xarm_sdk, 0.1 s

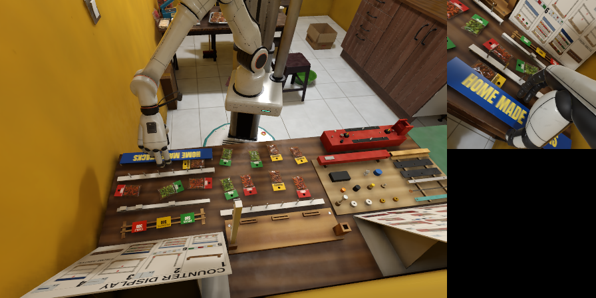R 527 -314 45, -15 -5 -99, 95 27 -16, 76, tips 21 17 177, 34 115 178, 9 115 178, -14 57 94, -30 55 85. Base. Camera 999 11 743, -60 -9 -79, -16 99 1
arm.set_servo_cartesian([526.9, -313.8, 45.4, -171.0, 0.4, 106.1])
arm.set_gripper_position(476)
arm.move_thumb(21.3, 17.5, 176.8)
arm.move_index(33.5, 115.4, 177.7)
arm.move_middle(9.2, 114.8, 177.9)
arm.move_ring(-14.3, 56.7, 94.1)
arm.move_little(-30.2, 55.3, 84.7)
base.move(0.0, 0.0, 0.0)

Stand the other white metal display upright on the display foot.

arm.set_servo_cartesian([527.3, -312.9, 46.5, -170.9, 0.3, 106.1])
arm.set_gripper_position(452)
arm.move_thumb(21.3, 20.5, 176.8)
arm.move_index(33.5, 112.4, 177.7)
arm.move_middle(9.2, 111.8, 177.9)
arm.move_ring(-14.4, 56.7, 94.2)
arm.move_little(-29.7, 55.4, 84.6)
